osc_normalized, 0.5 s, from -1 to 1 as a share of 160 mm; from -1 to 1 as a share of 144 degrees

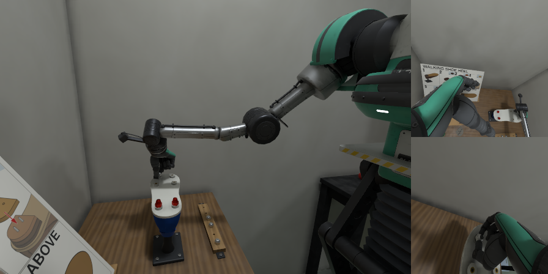R 519 -439 169, 1 0 -100, -31 -95 -1, 4, tips 17 33 106, 18 60 108, 7 43 66, -10 40 59, -21 40 53. L 498 31 646, -4 -73 -68, -93 -23 29, 96, tips 15 12 123, 21 -106 124, 4 -106 125, -13 -107 122, -28 -104 102. Base. Camera 514 262 494, -23 -94 -24, -97 23 2

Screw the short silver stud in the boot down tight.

[0.003, -0.002, 0.001, 0.000, 0.001, 0.017, 0.87, -0.002, -0.053, 0.026, -0.008, 0.056, 0.025, 0.000, 0.000, 0.013, 0.000, -0.002, 0.007, -0.001, -0.001, 0.008, 0.000, 0.000, 0.000, 0.000, 0.000, 0.000, -1.00, 0.000, 0.000, 0.000, 0.000, 0.000, 0.000, 0.000, 0.000, 0.000, 0.000, 0.000, 0.000, 0.000, 0.000, 0.000, 0.000, 0.000, 0.000]
